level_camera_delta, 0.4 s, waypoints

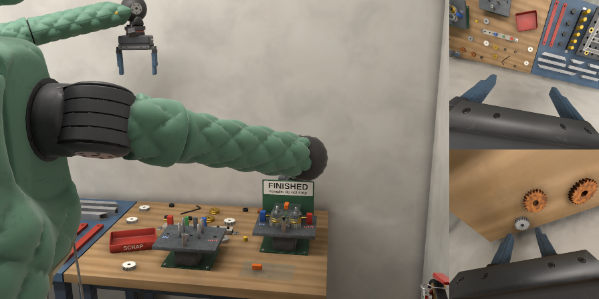R 250 670 1763, 14 93 34, -93 0 36, 44. L -304 178 1759, 0 100 0, -98 0 19, 110. Base. Camera 718, -1 26 97, 100 3 0

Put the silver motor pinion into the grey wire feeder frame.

R502531501 L500500501 B500500500
